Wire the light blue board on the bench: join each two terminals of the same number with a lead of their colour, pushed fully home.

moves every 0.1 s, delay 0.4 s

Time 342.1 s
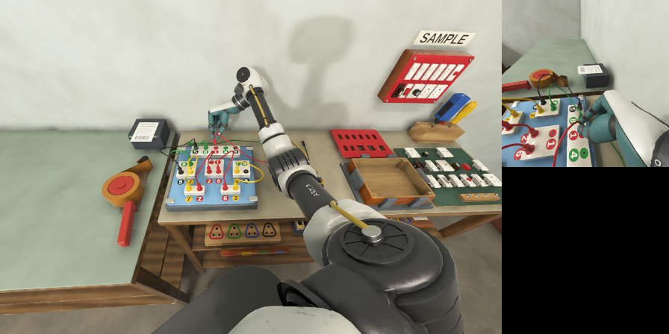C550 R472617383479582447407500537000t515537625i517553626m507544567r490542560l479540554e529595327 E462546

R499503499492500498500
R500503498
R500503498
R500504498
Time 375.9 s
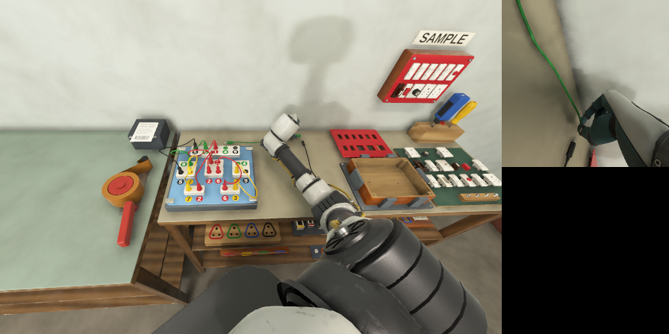C550 R554636413562575523473493596000t515538624i517554625m506544568r490541561l479540554e561613306 E462546

R480455494504488476500
R480456494504488474500
R480456493504488474500
R481456494504488475500
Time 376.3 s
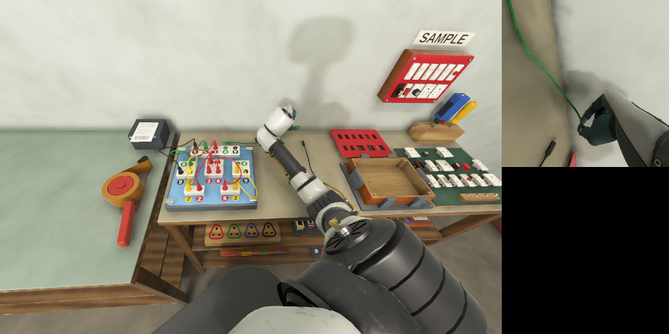C550 R549623412571564531465494593000t515538624i517554625m506544568r490541561l479540554e557614306 E462546

R482455494504489475500
R482454494504490474500
R484452492504492473500
R488450488503495473500
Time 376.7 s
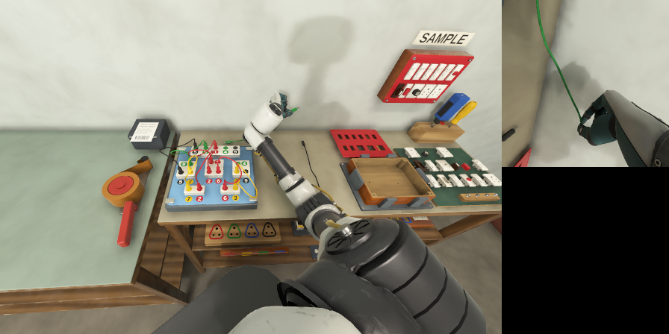C550 R541604410582533547449504586000t515538624i517554625m506544568r490541561l479540554e550616306 E462546

R498454478501500473500
R513463466499506475500
R528476457496512479500
R537486453494516484500
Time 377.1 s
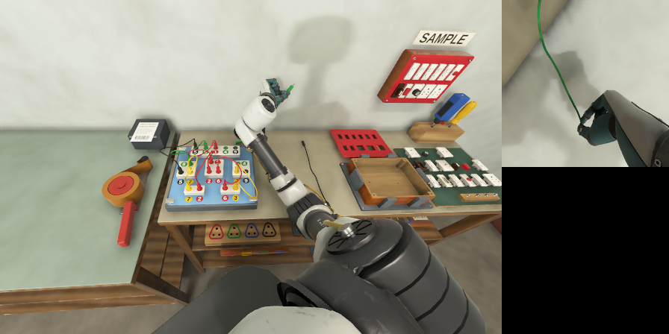C550 R533584409580500560442520578000t515538624i517554625m506544568r490541561l479540554e544617306 E462546

R542492452493518487500
R543494452492519489500t500504499i500496499r500500499
R541495452491519491500t500505499m500500499r500501499
R537499449490518491500i501495499l500500499
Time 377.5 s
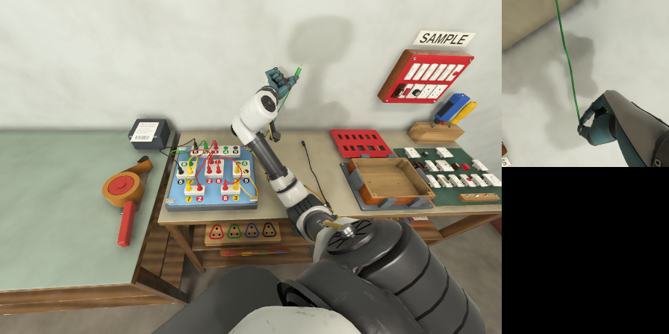C550 R538567396579472555457540581000t515538624i517554625m506544568r490541561l479540554e546618305 E462546

R523512457487510492500i501495498m500501498r500501499
R501531475484497495500t501506498i501494498r500501499
R482542494484486498500r500500499
R471542506484480500500t501505499i501496499
